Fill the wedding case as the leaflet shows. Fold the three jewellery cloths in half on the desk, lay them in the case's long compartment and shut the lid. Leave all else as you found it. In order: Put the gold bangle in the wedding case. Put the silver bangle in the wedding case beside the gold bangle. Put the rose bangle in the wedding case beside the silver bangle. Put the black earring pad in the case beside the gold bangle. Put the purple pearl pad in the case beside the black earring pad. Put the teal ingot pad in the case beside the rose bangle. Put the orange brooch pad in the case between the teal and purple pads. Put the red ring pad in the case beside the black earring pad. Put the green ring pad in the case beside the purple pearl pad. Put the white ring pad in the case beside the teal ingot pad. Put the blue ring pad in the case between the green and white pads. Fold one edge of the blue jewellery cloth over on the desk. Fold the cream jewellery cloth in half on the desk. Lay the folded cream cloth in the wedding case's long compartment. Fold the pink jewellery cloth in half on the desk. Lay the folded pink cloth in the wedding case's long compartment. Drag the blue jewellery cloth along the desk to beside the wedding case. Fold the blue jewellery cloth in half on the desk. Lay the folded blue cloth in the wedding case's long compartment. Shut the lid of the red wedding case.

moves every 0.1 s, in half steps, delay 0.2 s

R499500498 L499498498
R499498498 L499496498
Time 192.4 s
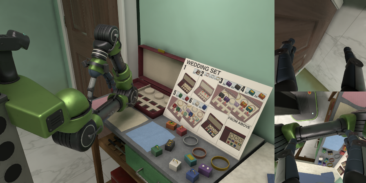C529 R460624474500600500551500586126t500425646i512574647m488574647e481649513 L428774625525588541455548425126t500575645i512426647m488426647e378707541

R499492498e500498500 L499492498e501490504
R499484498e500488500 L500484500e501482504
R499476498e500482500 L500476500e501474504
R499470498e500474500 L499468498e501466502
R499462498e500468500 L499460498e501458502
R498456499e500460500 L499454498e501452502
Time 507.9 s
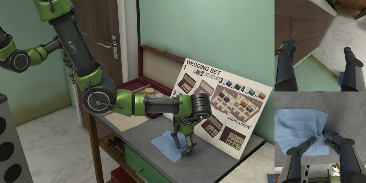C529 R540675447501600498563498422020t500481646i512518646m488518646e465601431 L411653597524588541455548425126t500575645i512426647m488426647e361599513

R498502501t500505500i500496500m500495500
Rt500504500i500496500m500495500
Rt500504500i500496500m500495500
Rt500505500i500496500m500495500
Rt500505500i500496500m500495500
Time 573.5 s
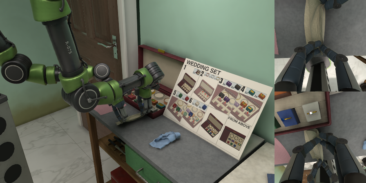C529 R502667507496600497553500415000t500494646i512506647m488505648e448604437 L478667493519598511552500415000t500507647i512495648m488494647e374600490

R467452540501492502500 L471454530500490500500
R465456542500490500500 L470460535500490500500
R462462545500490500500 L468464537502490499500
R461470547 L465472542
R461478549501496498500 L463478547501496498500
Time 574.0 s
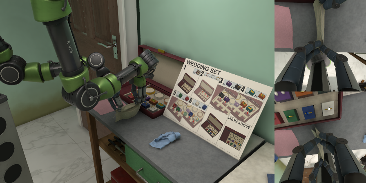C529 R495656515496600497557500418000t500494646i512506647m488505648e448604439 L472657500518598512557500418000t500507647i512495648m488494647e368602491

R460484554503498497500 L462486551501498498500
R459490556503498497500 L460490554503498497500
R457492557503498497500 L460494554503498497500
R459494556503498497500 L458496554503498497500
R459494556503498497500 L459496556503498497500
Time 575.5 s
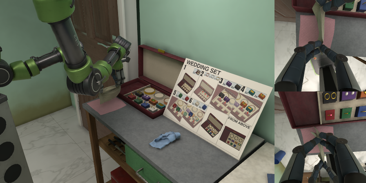C529 R469651553503600502560500420000t500494646i512506647m488505648e449600455 L447651536524595518561500421000t500507647i512495648m488494647e352604491

R469496541503500497500 L469496541
R476496533 L476496533502498499500
R481498523 L483496523502498499500
R488498516502500499500 L488498516
R492498508 L494498508502500499500
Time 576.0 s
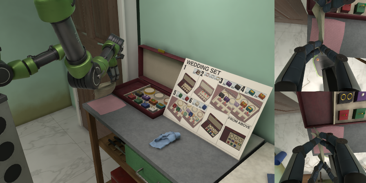C529 R462651563505600504561500421000t500494646i512506647m488505648e448598463 L440651546526595520561500421000t500507647i512495648m488494647e351604492

hold
hold
hold
hold
hold
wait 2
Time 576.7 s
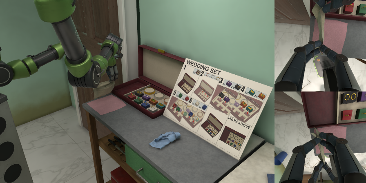C529 R461651565506600504561500421000t500494646i512506647m488505648e448598464 L439651548526594521561500421000t500507647i512495648m488494647e351604492

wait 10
R502498501 L502500499
R507498502501498498500 L505500503501500498500
R513498509 L513498509
R520498513503500495500 L519498516503500495500
R528498522505500495500 L528498522505500495500
R533498524505500495500 L531500525505500495500
R536498528505500495500 L536498528504500493500
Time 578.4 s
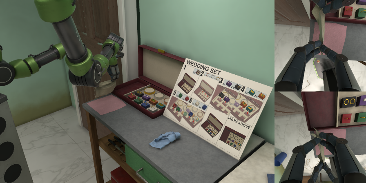C529 R464650567507600505561500421000t500494646i512506647m488505648e449597466 L442651550528594522561500421000t500507647i512495648m488494647e352604493

R536498528506500492500 L536498528504500493500
R536498528506500492500 L538498527506500492500
R536498528506500492500 L536498528507500494500
R536496528504500493500 L536498528507500494500
R536498528504500493500 L537498530504500493500
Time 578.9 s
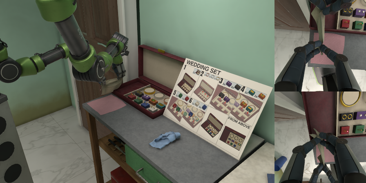C529 R472650573512599509561500421000t500494646i512506647m488505648e451594470 L450651557532591525561500421000t500507647i512495648m488494647e357603498

R536498528507500494500 L539498529504500493500
R536498528507500494500 L537498530506500492500
R539496529507500494500 L538496527506500492500
R539496529506500492500 L536498528506500492500
R536496528506500492500 L538496527504500493500
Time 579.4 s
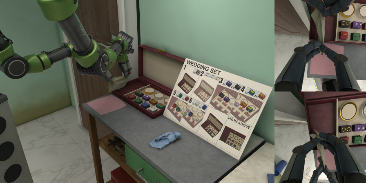C529 R481650580517598513561500421000t500494646i512506647m488505648e454591476 L459651564537588529561500421000t500507647i512495648m488494647e363601503

R536498528504500493500 L536498528505500495500
R536498528504500493500 L537496530507500494500
R536500528504500493500 L536500528507500494500
R531504523505500495500 L531506525505500495500
R524512521 L525512518503500495500
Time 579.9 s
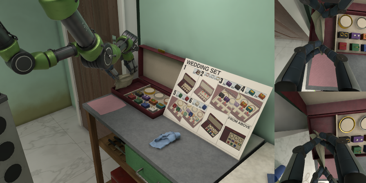C529 R489650587522596517561499421000t500494646i512506647m488505648e458586482 L468650571541585532561500421000t500507647i512495648m488494647e369599508

R516524512 L516524512499500498500
R508534508501500502500 L508534506498500501500
R506540498 L504540499499500504500
R506540492499500504500 L506540492500500506500
R512538482502500506500 L512538482502500506500
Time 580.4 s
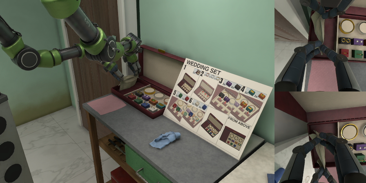C529 R494655591523596518561500421000t500494646i512506647m488505648e461581488 L472656574542585533561500421000t500507647i512495648m488494647e374596512

R519534477504500507500 L516536475504500507500
R521534470504500509500 L517534471504500507500
R521530468504500509500 L519530470504500507500
R519526470504500507500 L518526473504500507500
R514522476505500505500 L516522475503500505500
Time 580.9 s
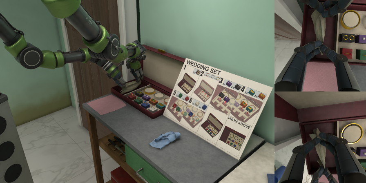C529 R497664587518596519561504421000t500494646i512506647m488505648e465579488 L476664570538586534561504421000t500507647i512495648m488494647e378595513

R510516483503500503500 L510516483503500503500
R505510488 L505510488
L502504493502500501500
hold
hold
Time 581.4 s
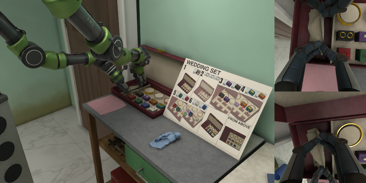C529 R500669583514597521561508421000t500494646i512506647m488505648e468580486 L479669567535587536561508421000t500507647i512495648m488494647e381593512

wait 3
R497496497
hold
hold
R499496496
hold
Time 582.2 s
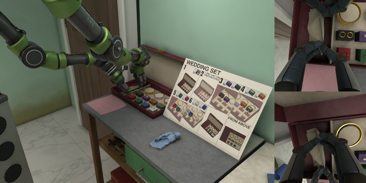C529 R500669583515597521561508421000t500494646i512506647m488505648e468580486 L479669566534587537561509421000t500507647i512495648m488494647e381593512

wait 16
Rt500514493i500490495m500488494 Lt500492496i500507496m500504498
Rt500503497i500500498m500499497 L498496499t500501498i500499498m500497499
Rt500491499i500509499m500510498 Lt500510499i500490499m500490500
Rt500487500i500512500m500512499 Lt500512500i500488499m500489500
Rt500487501i500511501m500513500 Lt500510500i500489499m500491500
Rt500493501i500506501m500507501 Li500494500
Rt500498500 Lm500498500
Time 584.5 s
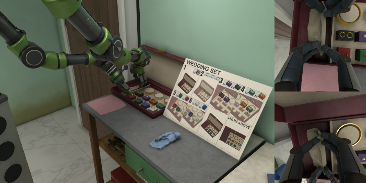C529 R500668583515597521561508421008t500487645i512512646m488512646e468580486 L479669566534587537561509421010t500514646i512488647m488487647e381593512

hold
R497496497
R497494497 L498496499
R497492497 L498494499
R498490499 L498492499
R498488499 L498488499
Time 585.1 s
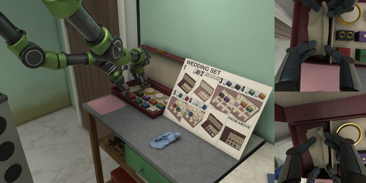C529 R500668583515597521561508421020t500481645i512518647m488518647e467580486 L479669566534587537561509421020t500519645i512482647m488482646e381593512

R498484501 L496484499
R496480501 L491480498
R492474500 L487476497
R487470499 L483472496
R483466498 L478468495
